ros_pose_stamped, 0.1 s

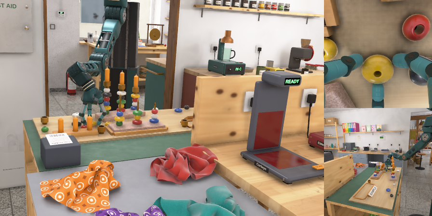R 589 16 31, 0 0 -100, -5 -100 0, 48, tips 0 -32 152, 28 16 152, -28 16 152. Base. Camera 2102 447 525, -96 -7 -26, -9 99 6
pose: {position: {x: 0.5894, y: 0.0159, z: 0.0312}, orientation: {x: 1.000, y: -0.025, z: -0.001, w: 0.001}}
gripper: {position: 0.0480}
thumb: {thumb_x: 0.0000, thumb_y: -0.0323, thumb_z: 0.1522}
index: {index_x: 0.0278, index_y: 0.0160, index_z: 0.1523}
middle: {middle_x: -0.0282, middle_y: 0.0163, middle_z: 0.1524}
base: {forward: 0.0000, left: 0.0000, turn_left: 0.000}

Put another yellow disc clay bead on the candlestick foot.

pose: {position: {x: 0.5893, y: 0.0159, z: 0.0285}, orientation: {x: 1.000, y: -0.025, z: -0.001, w: 0.001}}
gripper: {position: 0.0402}
thumb: {thumb_x: 0.0000, thumb_y: -0.0283, thumb_z: 0.1522}
index: {index_x: 0.0237, index_y: 0.0140, index_z: 0.1523}
middle: {middle_x: -0.0242, middle_y: 0.0143, middle_z: 0.1524}
